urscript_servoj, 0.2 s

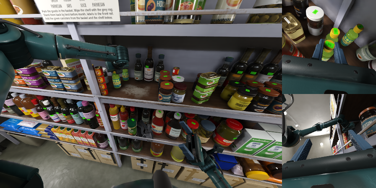R joints -1 25 -23 94 -12 75 -120, 364 -115 1083, 12 65 75, 98 -18 -1, 100. L joints 122 29 -125 87 63 -77 -81, 644 276 1223, 64 51 -57, 63 -78 1, 27. Torso joints 494. Base. Head 10 35. Camera 116 16 1439, 81 14 -57, 17 -98 0
servoj([-0.0227, 0.4450, -0.3988, 1.6328, -0.2137, 1.3058, -2.0896]) # right
rq_move(23) # right
servoj([2.1308, 0.5079, -2.1805, 1.5162, 1.0972, -1.3416, -1.4098]) # left
rq_move(194) # left
set_torso([0.494])
set_base([0.000, 0.000, 0.0000])
set_head([0.1752, 0.6113])

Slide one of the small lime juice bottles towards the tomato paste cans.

servoj([2.1323, 0.5117, -2.1831, 1.5174, 1.1006, -1.3634, -1.3963]) # left
rq_move(255) # left
